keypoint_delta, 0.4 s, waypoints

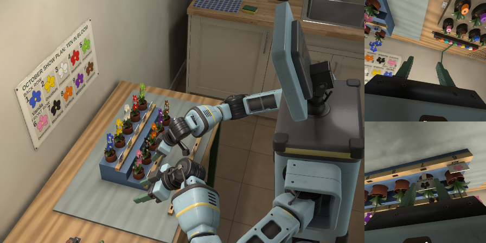R -86 1200 1137, -48 86 15, -29 1 -96, 46. L -111 991 773, -73 66 17, -22 0 -97, 59. Base. Camera 2124, 1 66 75, 100 -2 0

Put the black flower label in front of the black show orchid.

R500516499498500496501500504 L500500500
